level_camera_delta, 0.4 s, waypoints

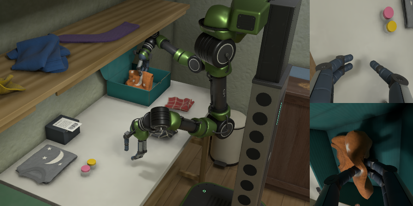R -54 948 2009, -17 95 -26, 47 31 83, 0, tips 0 -7 142, 12 9 145, -12 7 144. L -70 957 1263, -30 96 -2, -66 -19 73, 39, tips 0 29 146, 12 -28 147, -12 -28 147. Base. Camera 1040, 1 49 87, 100 -3 0

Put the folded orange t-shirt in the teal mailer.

R510529519512498496500t500514493i500487494m500489495 Lt500499500i500501500m500501500 B500500500
